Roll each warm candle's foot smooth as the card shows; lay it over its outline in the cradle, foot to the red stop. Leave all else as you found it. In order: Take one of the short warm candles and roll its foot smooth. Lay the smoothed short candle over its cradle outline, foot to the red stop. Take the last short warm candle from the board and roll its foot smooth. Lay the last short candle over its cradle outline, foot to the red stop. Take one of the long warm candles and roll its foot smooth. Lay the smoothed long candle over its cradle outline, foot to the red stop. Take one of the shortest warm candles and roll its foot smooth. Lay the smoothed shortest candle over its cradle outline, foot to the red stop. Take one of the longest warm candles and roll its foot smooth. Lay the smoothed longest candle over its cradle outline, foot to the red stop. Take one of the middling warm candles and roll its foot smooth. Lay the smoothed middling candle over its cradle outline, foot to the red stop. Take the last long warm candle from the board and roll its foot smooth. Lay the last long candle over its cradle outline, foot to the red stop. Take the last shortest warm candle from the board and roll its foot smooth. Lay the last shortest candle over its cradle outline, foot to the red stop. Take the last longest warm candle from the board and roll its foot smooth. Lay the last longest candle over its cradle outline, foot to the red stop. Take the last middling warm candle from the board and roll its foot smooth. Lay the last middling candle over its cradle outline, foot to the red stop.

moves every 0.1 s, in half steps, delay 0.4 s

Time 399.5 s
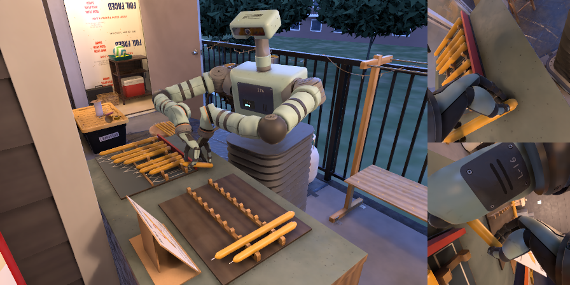C526 R471631484463590476569509428014t513526604i518553605m503552605e438586567 L488640504516595474580472447008t513472605i518451606m504451605e559595448

R468498531434454427500 L457504537437454428500m500505499
R474498523439456436500 L464506526440456433500m500504499
R496496501486492490500 L496500501488490489500m500501500
R520498483538530545500 L527492481540528546500
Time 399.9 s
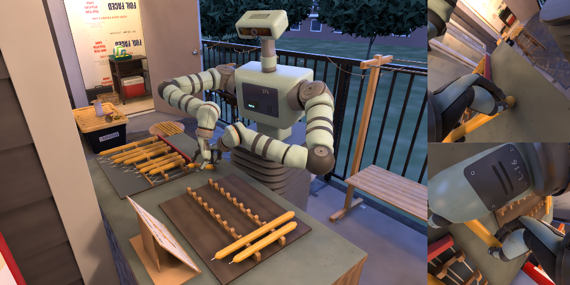C526 R475631481443582500553537424014t512526604i518553605m503553605e439583563 L492640500493599492574500433007t513469604i518451606m503448606e563599447

R535498472562544568500 L545494464565546569500m500499500
R527498479565546569500 L539500466565546571500
R504494501521518525500 L510500491521514527500t499497499
R485490519466478467500 L479500519466474467500m500503499e411448510
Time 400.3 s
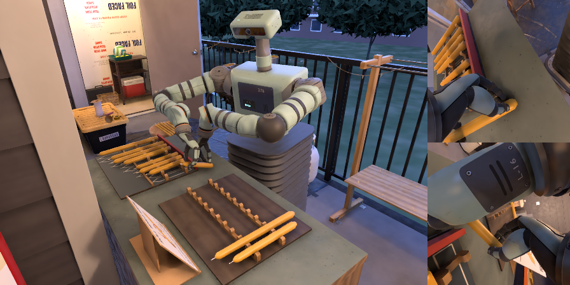C526 R471632485467590473570504429014t513526604i518553605m503552605e437588570 L487641505520594471580467450008t513472605i518451606m503452605e555593449

R470494531439456434500 L459504536440456433500t499499500m500505499e329394537
R471498528434452427500 L460506532434452427500t500498499m500504499e316376574
R488498508466478467500 L487502511468476466500m500503499
R511498490521518527500 L518494486524516528500m500499500
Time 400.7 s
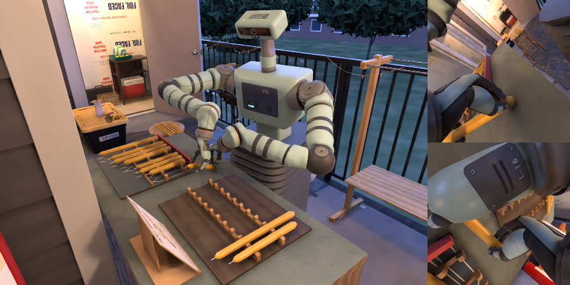C526 R476631481440580504550541423014t512526604i518553605m503553605e441581560 L493640500489599496573506432006t513468604i518451606m503448606e566601446

R532498477558540561500 L541492470558542563500m500499500
R532498475565546571500 L543498465565548571500
R514496491543532549500 L520500479544530551500
R493492511492498494500 L492500507494494496500
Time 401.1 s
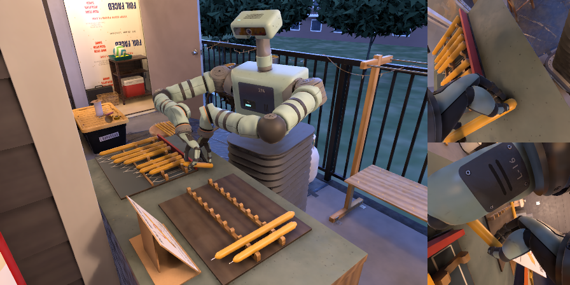C526 R471632485466590474570506428014t513526604i518553605m503552605e436590573 L487641504519594472580469449007t513471604i518451606m503451605e552591451

R478494524452468448500 L469502529454466448500t499499500m500504499
R470496531437454430500 L459504534437454430500t499499500
R477498520442458437500 L470506524442458439500t499497500m500504500
R498498501486494490500 L500498500489492491500t499495499m500501500e477490512
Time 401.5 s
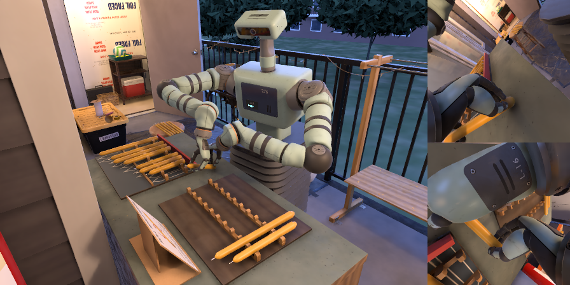C526 R476631481436576509545547424014t512526604i518553605m503553605e443578555 L493640499484599501570512430006t513468603i518451606m503448606e571604446

R518498486538530545500 L527492481542528545500t499494499m500499500
R533496472562544568500 L544494467565544569500
R527496479565546569500 L538500467563546572500t499496499
R506494500526520529500 L511500490524518530500
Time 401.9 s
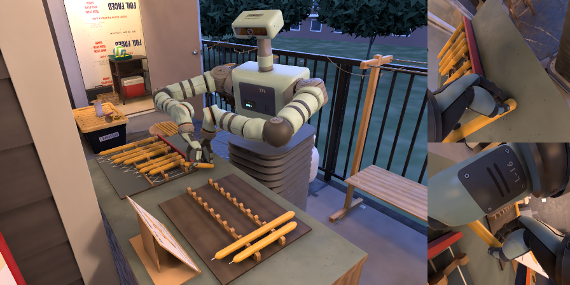C526 R471632485477590464574492433014t513526604i518553605m503552605e435592578 L486641505530589464579456458008t513472605i518451606m503452605e546587454

R489494518474480471500 L483498520474480471500
R479498526459470452500 L471494535461470452500t499500500m500505499
R483500518477484474500 L481486525479484473500t499499500
L502486508496496493500t499499500m500504499
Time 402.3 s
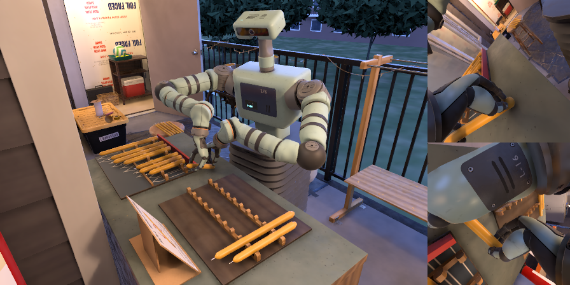C526 R475631481436576510544548424014t512526604i518553605m503553605e446576552 L493640499483598501570513430006t513467604i518451606m503447606e575607446

L515490495t500501500m500500499
Lt501502500m500499500
hold
hold
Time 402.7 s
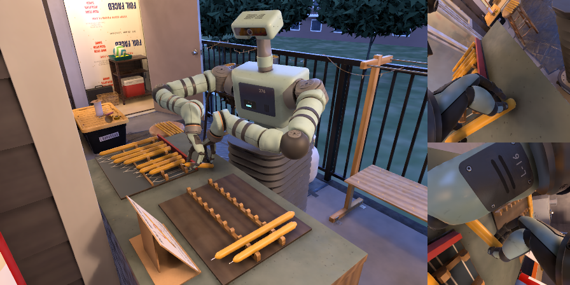C526 R472632484454588487563521425014t513526604i518553605m504552605e438585566 L488639505507598482578483440004t512468604i518451606m503452605e559595448

R496498506
hold
R501498502 L501498502
R501498502 L501498504
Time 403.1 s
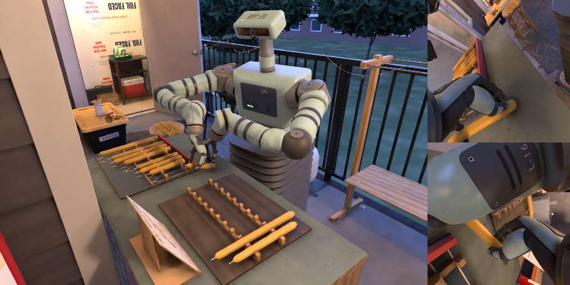C526 R474632483454588487562522425014t513526604i518553605m504552605e438585566 L490639504506598482578484440006t513470604i518451606m503452605e559595448

hold
L501498502
hold
hold
